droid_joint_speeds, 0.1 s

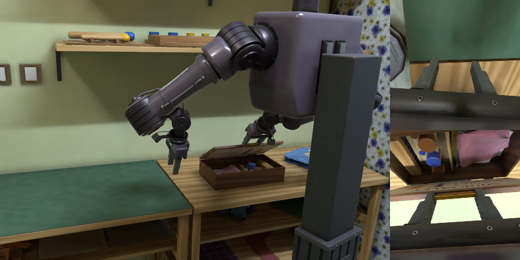R joints 0 54 -53 123 30 -67 56, 429 -229 190, 63 -18 -76, 28 96 0, 60. L joints 36 40 -59 98 -64 -47 16, 474 144 143, 29 -6 -96, 93 -24 29, 50. Torso joints 916. Base. Camera -626 887 662, 77 -58 -27, -60 -80 4

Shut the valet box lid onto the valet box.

[-0.39, -0.32, 0.37, -0.37, -0.71, 0.18, 0.33, 0.50, 0.01, -0.01, 0.00, -0.01, -0.01, 0.00, 0.00, 0.55, -0.002, 0.000, 0.000, 0.00]
